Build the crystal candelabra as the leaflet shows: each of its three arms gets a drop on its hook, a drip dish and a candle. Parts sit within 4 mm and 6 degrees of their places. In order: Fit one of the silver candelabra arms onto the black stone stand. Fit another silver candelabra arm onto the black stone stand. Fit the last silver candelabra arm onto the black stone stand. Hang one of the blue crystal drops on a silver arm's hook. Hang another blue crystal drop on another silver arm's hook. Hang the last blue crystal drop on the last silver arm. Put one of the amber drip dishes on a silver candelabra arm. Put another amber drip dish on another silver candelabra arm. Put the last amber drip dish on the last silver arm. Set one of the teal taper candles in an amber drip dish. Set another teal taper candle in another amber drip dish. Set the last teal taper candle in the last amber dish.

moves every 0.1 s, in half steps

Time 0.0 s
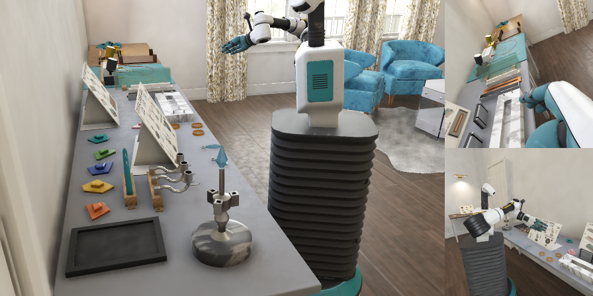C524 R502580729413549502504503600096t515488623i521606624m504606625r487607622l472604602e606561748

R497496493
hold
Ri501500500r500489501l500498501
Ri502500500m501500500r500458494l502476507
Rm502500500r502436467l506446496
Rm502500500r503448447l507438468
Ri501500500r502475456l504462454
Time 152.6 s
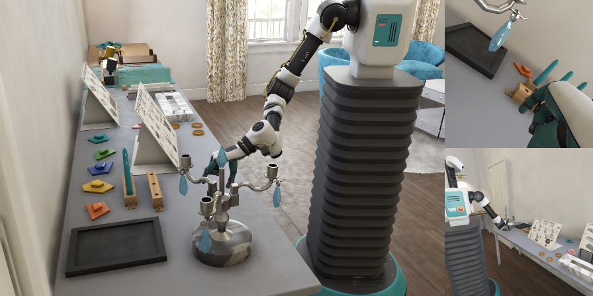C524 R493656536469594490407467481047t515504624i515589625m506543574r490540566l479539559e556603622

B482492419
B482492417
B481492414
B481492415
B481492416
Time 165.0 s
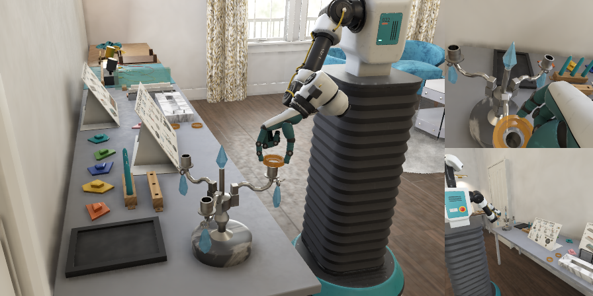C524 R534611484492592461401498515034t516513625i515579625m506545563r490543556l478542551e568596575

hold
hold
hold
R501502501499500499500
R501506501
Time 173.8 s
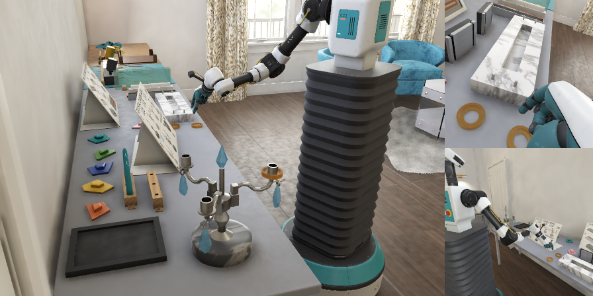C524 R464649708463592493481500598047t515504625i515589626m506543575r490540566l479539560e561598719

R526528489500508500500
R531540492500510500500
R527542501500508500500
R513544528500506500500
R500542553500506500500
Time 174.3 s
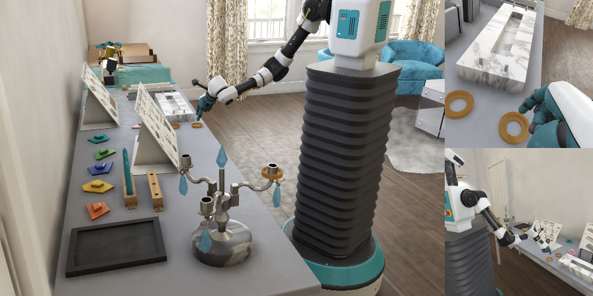C524 R469659710463593495488500599047t515504625i515589626m506543575r490540566l479539560e565601716

R493538558
R494530546
R498518523
hold
hold
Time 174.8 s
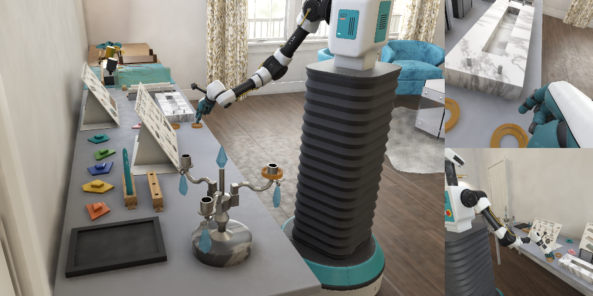C524 R468665718462593496489500599047t515504625i515589626m506543575r490540566l479539560e564600718

hold
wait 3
R500498498
hold
hold
hold
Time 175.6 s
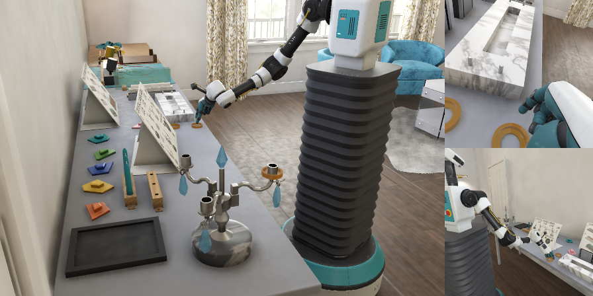C524 R468665718462593496489500599047t515504625i515589626m506543575r490540566l479539560e564600718

R502506500502502500500
R502516500
R504524499
R502526500
R502524500
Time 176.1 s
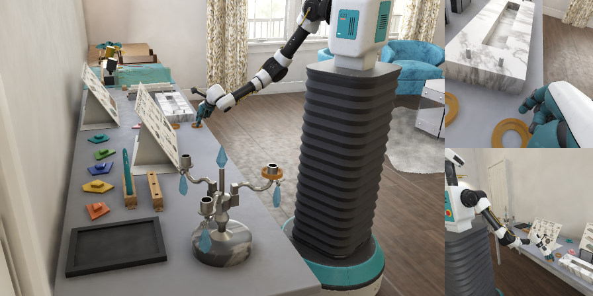C524 R468670718463593497490500599047t515504625i515589626m506543575r490540566l479539560e564601714

R502520500t500503500i500497500
R502512500
hold
R502502500t500503500i500497500
hold
Ri500497500
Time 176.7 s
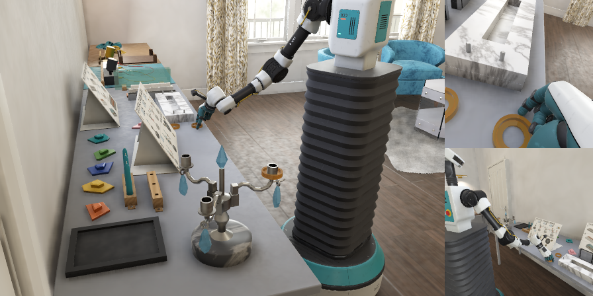C524 R468673718462593496490500599043t515506625i515585626m506543575r490540566l479539560e563602712

R502502500502500498500t500503500i500497500
hold
Ri500496500
Rt500499500
Ri500496500
Ri500496500
Ri500496500
Ri500496500
Ri500495500
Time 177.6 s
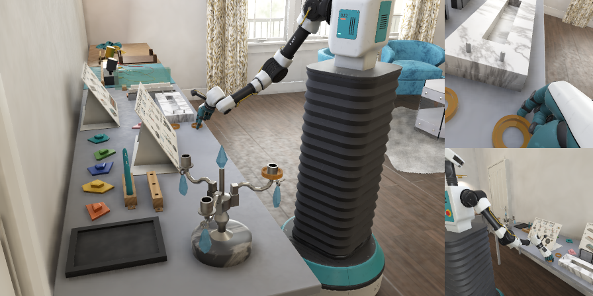C524 R468673718463593496489500599043t515505625i515581626m506543575r490540566l479539560e563602712

hold
Ri500495500
Ri500495500
Ri500495500
Ri500494500
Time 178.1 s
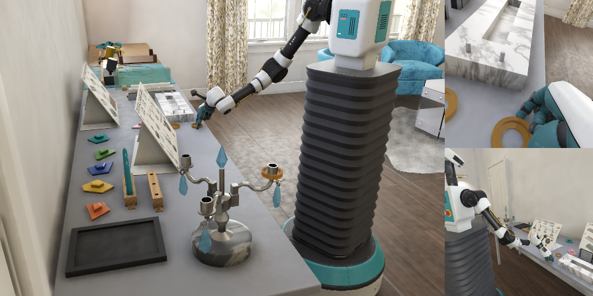C524 R468673718463593497490499599041t515505625i515578626m506543575r490540566l479539560e563602712

Ri500494500
Ri500493499
Ri500492499
Ri500496499
R502482498t500507500i500493499m500500498r500500499l500500499
R502454498t500513500i501487498m500500497r500500497l500500497
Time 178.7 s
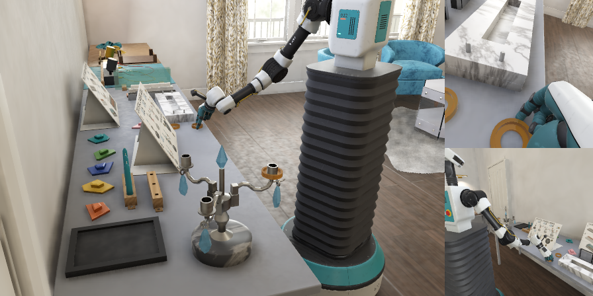C524 R468672718463593496490500599039t515504625i515574625m506543574r490540566l479539560e563602712

R493420497t501516500i502485497m500500497l501500497
R486404492502502500500m500500497r500500497
R472396489502504500500t501517499i502485497m500500497r500500497l501501498
R454396484504506497500i501485497m500500497l500500498
R444394482504506497500m500500497r499500497l500500498
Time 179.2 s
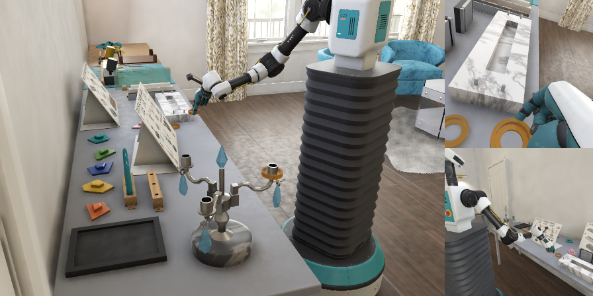C524 R463651717463593499492498600038t515506625i516573626m506544569r491540561l479540556e559596719

R442394482504508497500t501516499m500500497r499500497l500500498
R446390486502508498500
R453388486502506498500m500500497r500501497l500501498
R459386489500506500500
R462384491500506500500
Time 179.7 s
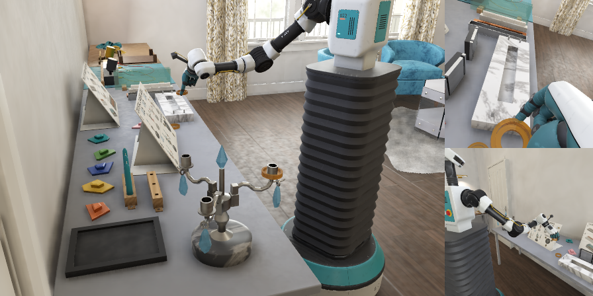C524 R451627714466594502497497600038t515506624i515573626m506544565r490541558l478540553e545588711

R464382492500506500500m500501498r500501499l500501498
R468384494500504500500
R475394495498504500500
R481410497r500501499
R490440500
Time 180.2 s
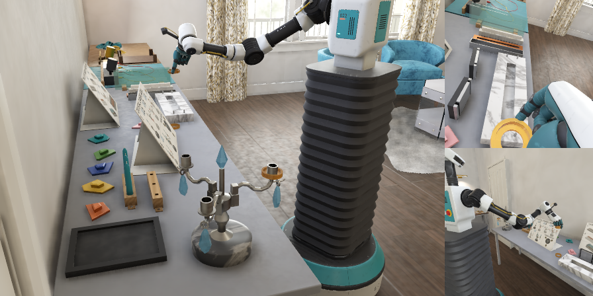C524 R442601712466594502501498600038t515506624i515573626m506545563r490542557l478542551e534578703

R498470500500502500500
hold
hold
hold
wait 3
R506494499
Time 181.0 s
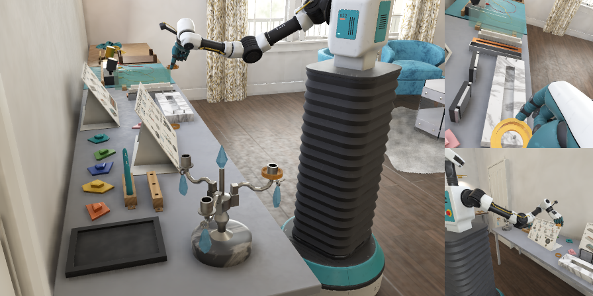C524 R441596712466594502502498600038t515506624i515573626m506545563r490542556l478542551e533576702

hold
R504494501
hold
hold
B501500501
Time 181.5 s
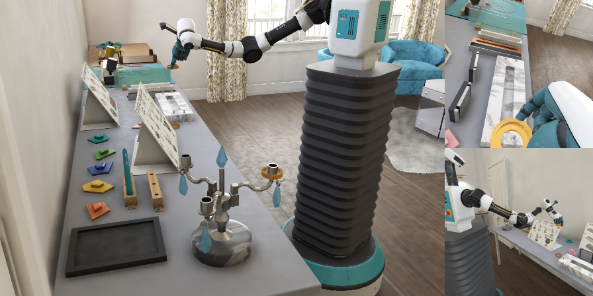C524 R442596712466594502502498600038t515506624i515573626m506545563r490542556l478542551e533576702

R504496499 B504501506
B508503515
B514506526
B520509536
B526511545
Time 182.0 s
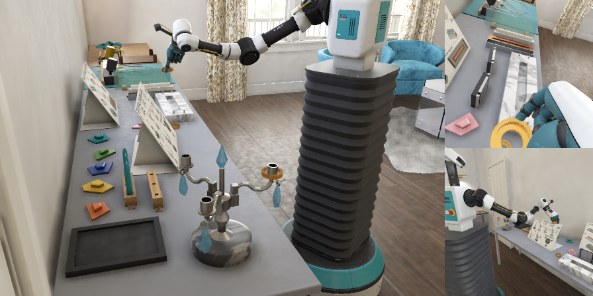C524 R436596690466594499494499600038t515506624i515573626m506545563r490542556l478542551e528576691

B530513554
B534515561
B538517569
B541518574
B543520579
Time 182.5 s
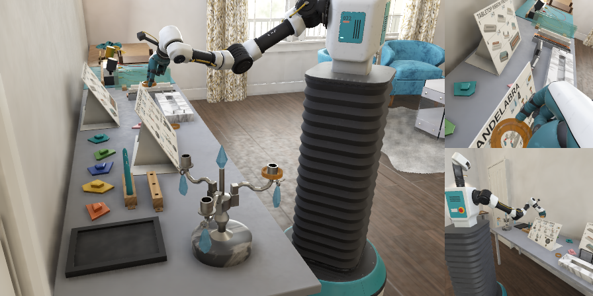C524 R427596631467594492474499596038t515506624i515573626m506545563r490542556l478542551e518576647

B545521582
Rt500516500 B546521584
B547522587
B547522587
B546522584
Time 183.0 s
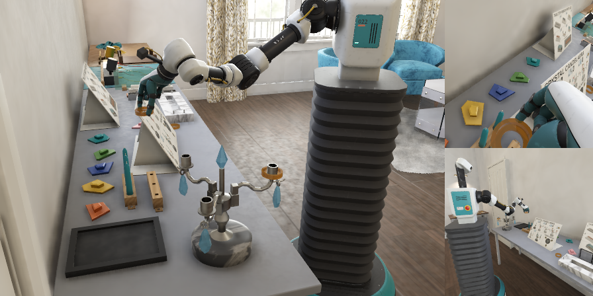C524 R440596536471594482444498583038t514506625i515573626m506545563r490542556l478542551e519576588

B544521581
B543520578
B539518573
B536516566
B532514559
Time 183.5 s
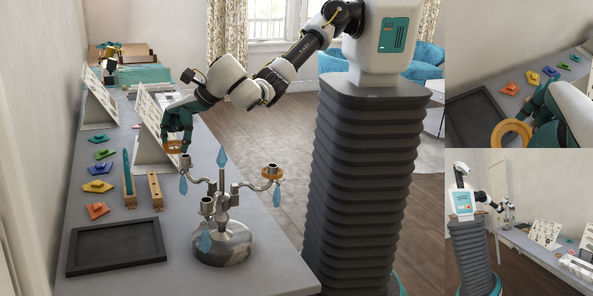C524 R469596473476594476426498567038t514506625i515573626m506545563r490542556l478542551e536576537

B529512551
B524510543
B518508533
B513505524
B507503513
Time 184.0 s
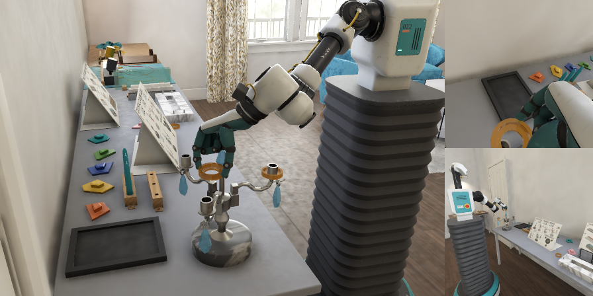C524 R493596440480594473417498555038t514506625i515573626m506545563r490542556l478542551e550576513

hold
hold
hold
hold
hold
